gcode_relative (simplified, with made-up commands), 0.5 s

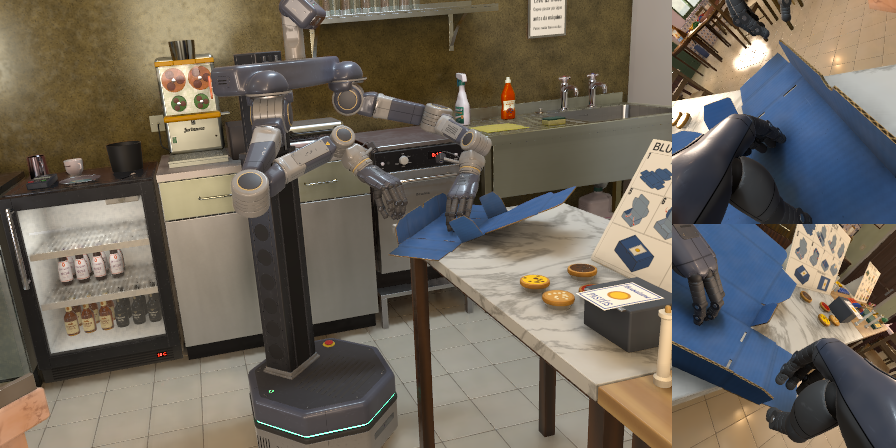R 417 -170 908, 12 1 -99, 99 -9 12, 29, tips 15 25 124, 21 68 126, 4 70 125, -12 68 121, -28 71 110. L 524 26 836, 2 -1 -100, 3 100 -1, 88, tips 14 5 124, 21 -96 126, 4 -99 124, -12 -99 122, -28 -98 106. Base. Camera 1130 -1536 1335, -53 80 -28, 85 53 -8

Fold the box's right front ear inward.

T1 G91 G1 X3.7 Y-0.5 Z-25.7 A0.0 B0.0 C0.0 S13.2
T1 M100 (thumb) 0.2 4.6 0.4
T1 M100 (index) 0.0 -7.1 0.4
T1 M100 (middle) 0.0 -9.4 0.0
T1 M100 (ring) 0.0 -5.4 0.0
T1 M100 (little) -0.2 -6.5 0.1
T2 G91 G1 X0.0 Y0.0 Z0.0 A0.0 B0.0 C0.0 S85.9
